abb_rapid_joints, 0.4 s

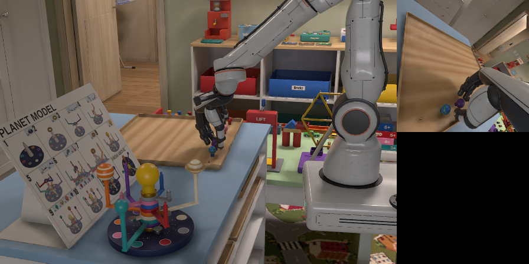R joints 6 -4 136 -68 47 69, 462 -160 38, -16 -13 -98, 64 -77 0, 35, tips 21 38 176, 33 95 178, 9 95 178, -14 57 94, -30 55 85. Torso joints 358. Base. Camera 268 1311 590, 16 -93 -33, -99 -16 -2
MoveAbsJ [6.5,-4.4,136.4,-67.6,46.8,69.1], vmax, fine, tool0;
g_MoveTo 34.9;
Set_thumb [21.3,38.4,176.1];
Set_index [33.4,94.6,178.1];
Set_middle [9.0,94.8,177.8];
Set_ring [-14.0,57.2,93.9];
Set_little [-30.0,55.4,84.6];
Set_torso [358.2];
Set_base [0.0,0.0,0.0];

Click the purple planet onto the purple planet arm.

g_MoveTo 25.3;
Set_thumb [21.3,42.8,176.4];
Set_index [33.4,88.4,178.2];
Set_middle [9.0,88.6,177.9];
Set_ring [-14.0,57.1,94.6];
Set_little [-30.3,55.4,85.2];
